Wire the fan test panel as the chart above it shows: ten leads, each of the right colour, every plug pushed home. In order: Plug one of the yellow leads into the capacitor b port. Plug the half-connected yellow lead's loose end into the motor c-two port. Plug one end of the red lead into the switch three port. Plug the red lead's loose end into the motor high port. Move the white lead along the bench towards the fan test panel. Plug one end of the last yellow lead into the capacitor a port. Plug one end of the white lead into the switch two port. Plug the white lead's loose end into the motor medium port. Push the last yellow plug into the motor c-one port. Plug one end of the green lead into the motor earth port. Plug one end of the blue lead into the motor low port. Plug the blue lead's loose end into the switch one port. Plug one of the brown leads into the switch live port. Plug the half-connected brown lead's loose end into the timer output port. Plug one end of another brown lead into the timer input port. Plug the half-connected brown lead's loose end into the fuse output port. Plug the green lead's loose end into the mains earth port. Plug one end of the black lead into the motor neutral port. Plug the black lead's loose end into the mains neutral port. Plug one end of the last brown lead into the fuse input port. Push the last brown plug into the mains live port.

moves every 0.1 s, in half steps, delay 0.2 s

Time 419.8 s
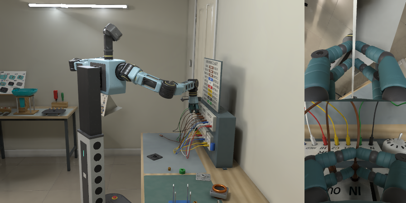C512 R580617722508600500494501600000t519496609i519507608m481509609r481490609e530563662 L388583861480597485577525559000t519504629i519491629m481491630r481503629e342539819

hold
R511500498
hold
Lt500482489
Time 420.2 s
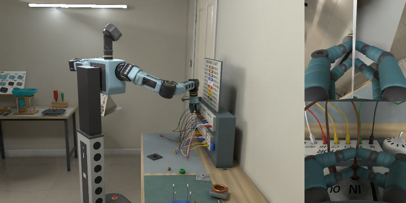C512 R581617723508600500494501600000t519496609i519507608m481509609r481490609e530563663 L388583860480597485577525559000t519504629i519491629m481491630r481503629e342539819

Ri500491494
R504500500t500503496i500494495m500493494r500507494
R496500499t500496499i500501499m500500498r500500498
R494500500t500490500i500507501m500506500r500495500
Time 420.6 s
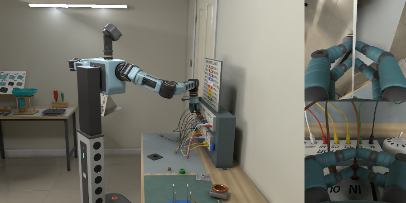C512 R581617723508600500494501600000t519495609i519507608m481509609r481490609e530563663 L388583860480597485577525559000t518504629i519491629m481491630r481503629e342539819

Rt500489500i500509501m500507500r500494500
R493486497m500507501r500494500
R489470496m500503500r500495500
R462456494m500501500r500498500
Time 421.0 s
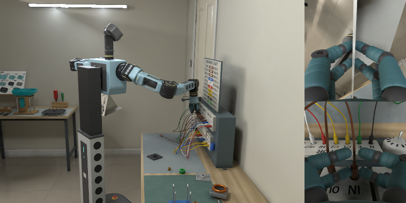C512 R581617723508600500494501600014t519485609i519514609m481515609r481485609e530563662 L389583861480597484577525559000t518504629i519491629m481491630r481503629e342539819

R426454494t500496500i500504500m500504500r500496500e492474459
R386462492500498500500t500493500i500508500m500508500r500493500
R356476491500494500500m500507500r500494500
R345498498499476502500
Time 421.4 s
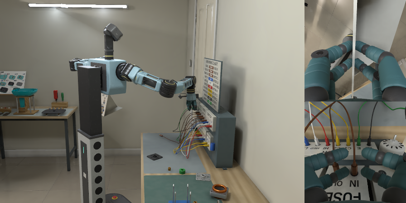C512 R572610723509600500494500600023t519480609i519519609m481519609r481480609e528560656 L389583861480597484577525559000t518504629i519491629m481491630r481503629e342539819

R352522509499454502500
R372542523500432504500
R394558533500416504500
R416568541500404504500
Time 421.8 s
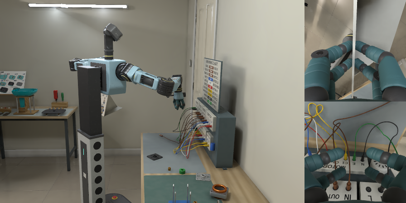C512 R549612724510600502475501597031t519477609i519524609m481524609r481476609e525558649 L388583860480597484577525559000t518504629i519491629m481491630r481503629e342539819

R434572546501398503500
R448574549499394502500
R457574552502394501500
R465576555502392501500
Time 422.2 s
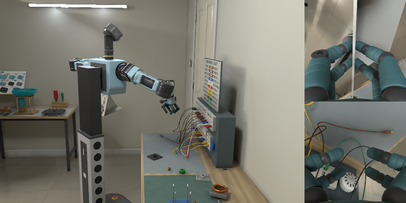C512 R537623731506600505428500570031t519477609i519524609m481524609r481476609e525563652 L389583861480597484577525559000t518504629i519491629m481491630r481503629e342539819

R470578557502392501500
R473580560502392501500
R474580563501392498500
R476584566503394499500
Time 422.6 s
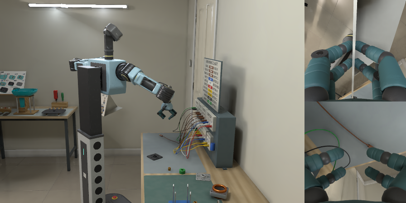C512 R532635741501600508402500517031t519477609i519524609m481524609r481476609e526571661 L389583861480597485577525559000t518504629i519491629m481491630r481503629e342539819

R476588566503396499500
R478594560503406499500
R480600552503420499500
R487594536503444499500
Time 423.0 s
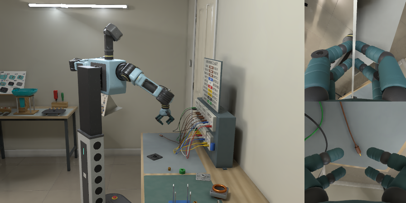C512 R528649751496600507408499461031t519477609i519524609m481524609r481476609e525578673 L389583861480597485577525559000t518504629i519491629m481491630r481503629e342539819

R493582519
R499556504
R501530498
R500512496501500498500
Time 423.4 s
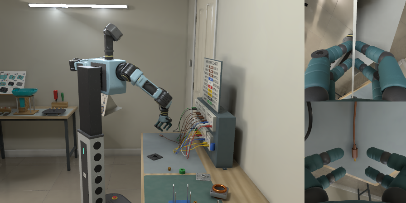C512 R526663757494600507420499440031t519477609i519524609m481524609r481476609e523582681 L389583861480597485577525559000t518504629i519491629m481491630r481503629e342539819

hold
hold
hold
R501514496t500505500i500495500m500495500r500505500
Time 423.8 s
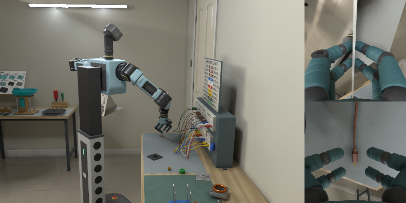C512 R526665756495600507420500440031t519477609i519524609m481524609r481476609e522583681 L389583861480597484577525559000t518504629i519491629m481491630r481503629e342539819

R502528494
R503542493i500495500m500495500r500505500
R501548492t500505500i500495500m500495500r500505500
R502544494t500501500i500498499m500499499r500501499
R500534496t500503499i500495498m500495498r500505498
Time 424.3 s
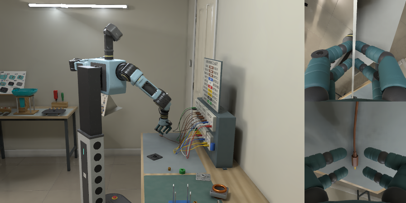C512 R526669756495600507420500440022t519481609i519519609m481519609r481481609e521585682 L389583861480597485577525559000t518504629i519491629m481491630r481503629e342539819

R499520497t500501499i500498499m500498499r500502499
Rt500503499i500496498m500495498r500505498
Rt500504501i500496501m500496501r500504501
hold
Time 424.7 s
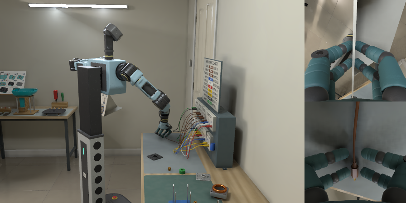C512 R527675756495600506420500440015t519484608i519515608m481515608r481485608e520586684 L389583861480597484577525559000t518504629i519491629m481491630r481503629e342539819

Rt500504501i500497502m500497502r500503502
Rt500504501i500496501m500496501r500504501
Rt500504501i500496501m500500501r500499501
Rt500505500i500495500m500501500
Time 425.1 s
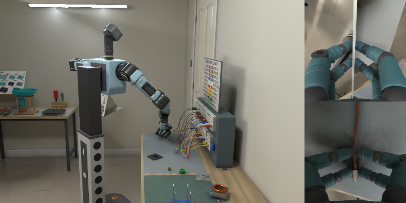C512 R527675756495600507420500440006t519489609i519511609m481512609r481488609e520586684 L389583861480597484577525559000t518504629i519491629m481491630r481503629e342539819

Rt500505500i500495500
Rt500505500i500495500
Rt500505500i500495500
Rt500502498i500497498m500497499r500503498
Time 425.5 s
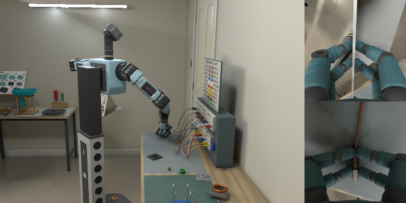C512 R527674756495600507420500440000t519493610i519508609m481512609r481488609e520586684 L389583861480597484577525559000t518504629i519491629m481491630r481503629e342539819

Rt500504496i500494495m500494496r500507496
Ri500493495m500493496r500507496
R501502496500500500500i500495497m500496498r500504498
Rt500503498
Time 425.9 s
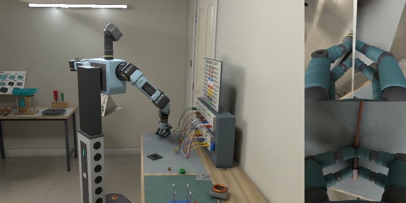C512 R527674756496600506420500440000t519494609i519507609m481510608r481490608e520586684 L389583861480597484577525559000t518504629i519491629m481491630r481503629e342539819

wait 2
R499488497
R501472498i500495497e512486496
R501442498500502500500
R502416494500506500500
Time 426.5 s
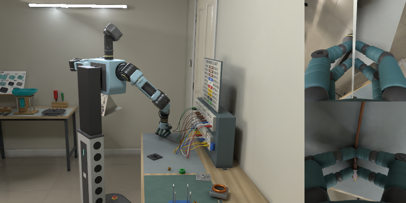C512 R527673756496600506420500440000t519494610i519507609m481510608r481490608e520585683 L389583861480597484577525559000t518504629i519491629m481491630r481503629e342539819

R505392487500526500500
R509380476500546500500
R516382468499570502500
R519392460497588501500
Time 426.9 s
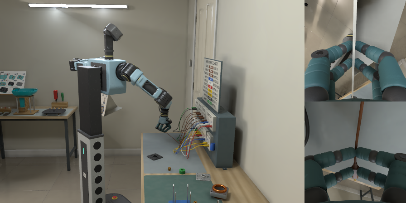C512 R527658754497600507414501449000t519494610i519507609m481510608r481490608e524580677 L389583861480597484577525559000t518504629i519491629m481491630r481503629e342539819

R522404457497600501500
R522412457497606501500
R524418460497610501500
R525422460497612501500
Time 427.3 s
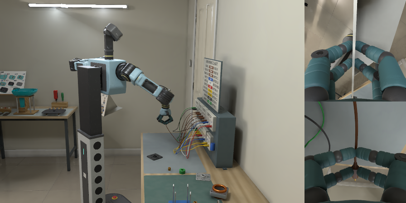C512 R531642748500600507400501497000t519494610i519507609m481510608r481490608e526575669 L389583861480597484577525559000t518504629i519491629m481491630r481503629e342539819

R527426463497614501500
R530430466497614501500
R533432468499614502500
R541432470499612502500e508478490
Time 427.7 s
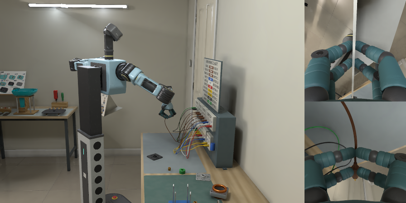C512 R535630743504600505417500555000t519494610i519507609m481510608r481490608e526572664 L389583861480597484577525559000t518504629i519491629m481491630r481503629e342539819

R550434474499610502500
R564438477497606501500
R588454482499590502500
R611470488500570500500
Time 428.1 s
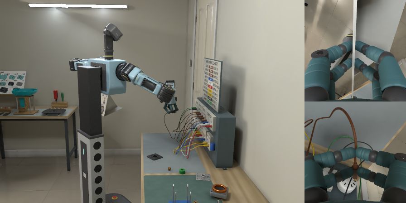C512 R542619739505600502463500593000t519494610i519507609m481510608r481490608e527569662 L389583861480597484577525559000t518504629i519491629m481491630r481503629e342539819

R628490494500544500500
R630502499
R613506501
R587504500
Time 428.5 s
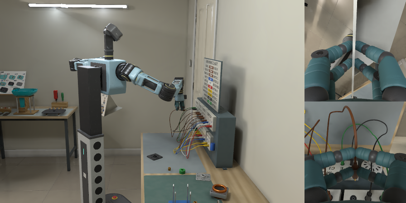C512 R561616738504600500494500600000t519494610i519507609m481510608r481490608e529568667 L389583861480597485577525559000t518504629i519491629m481491630r481503629e342539819

R554502499
hold
hold
hold
